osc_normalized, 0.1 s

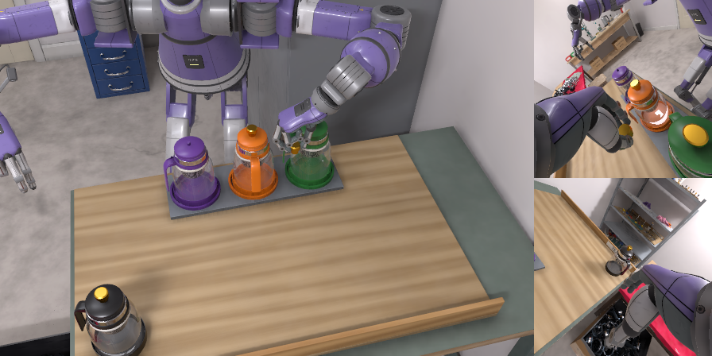R 532 -298 253, 0 -1 -100, 82 58 0, 87, tips 15 -4 125, 24 97 126, 6 98 125, -10 40 66. L 393 280 214, 0 1 -100, -12 99 1, 19, tips 15 -28 125, 24 -60 126, 6 -62 125, -10 -42 56. Base. Camera 1325 257 1125, -67 -3 -74, -4 100 0

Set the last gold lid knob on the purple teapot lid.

[0.000, 0.000, 0.000, 0.000, 0.000, 0.000, -0.81, 0.000, 0.000, 0.000, 0.000, 0.000, 0.000, 0.000, 0.000, 0.000, 0.000, 0.000, 0.000, -0.010, -0.139, 0.032, -0.003, -0.001, -0.005, 0.92, 0.000, 0.000, 0.000, 0.000, 0.000, 0.000, 0.000, 0.000, 0.000, 0.000, 0.000, 0.000, 0.000, 0.000, 0.000]
